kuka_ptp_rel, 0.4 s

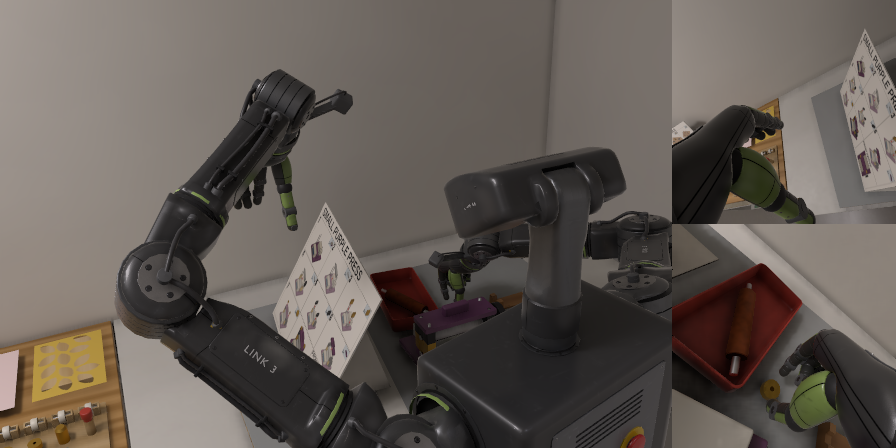R joints 73 61 -85 94 -129 58 -122, 566 -357 50, 1 1 -100, 97 -24 0, 18, tips 15 24 124, 15 70 126, 6 44 74, -10 40 66, -22 40 59. L joints 134 32 -86 91 96 -97 59, 455 118 469, 0 0 -100, -100 0 0, 96, tips 15 12 123, 21 -106 124, 4 -106 125, -13 -107 122, -28 -104 102. Torso joints 440. Base. Camera -400 550 912, 75 -48 -45, -57 -82 -8

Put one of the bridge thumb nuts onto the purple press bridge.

R: PTP_REL {A1 -2.09, A2 -0.89, A3 -0.57, A4 -1.54, A5 -1.84, A6 -2.25, A7 1.14}
R: GRIP(6.5)
R: SET_thumb({thumb_x -0.1, thumb_y 5.5, thumb_z 0.0})
R: SET_index({index_x 0.1, index_y -7.8, index_z -0.8})
